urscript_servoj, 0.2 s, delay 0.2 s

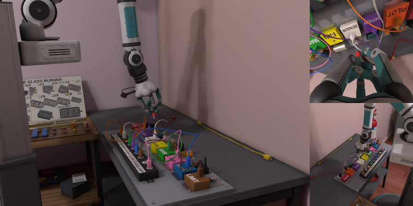R joints 13 47 130 -4 -16 -13, 476 -91 160, 33 -6 -94, 94 8 32, 14, tips 0 11 131, 13 -7 146, -14 -19 85, -8 6 144, 15 8 111. Torso joints 937. Base. Camera -209 -1134 445, 54 82 -19, 83 -56 -4
servoj([0.2291, 0.8143, 2.2719, -0.0700, -0.2833, -0.2300])
rq_move(233)
set_thumb([0.000, 0.011, 0.131])
set_index([0.013, -0.007, 0.146])
set_middle([-0.014, -0.019, 0.085])
set_ring([-0.008, 0.006, 0.144])
set_little([0.015, 0.008, 0.111])
set_torso([0.937])
set_base([0.000, 0.000, 0.0000])

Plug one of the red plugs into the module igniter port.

servoj([0.2290, 0.8144, 2.2709, -0.0713, -0.2822, -0.2286])
rq_move(230)
set_thumb([0.000, 0.018, 0.123])
set_index([0.002, 0.000, 0.139])
set_middle([-0.013, -0.017, 0.093])
set_ring([0.006, -0.006, 0.132])
set_little([0.019, 0.006, 0.103])
set_base([-0.019, 0.005, -0.0001])
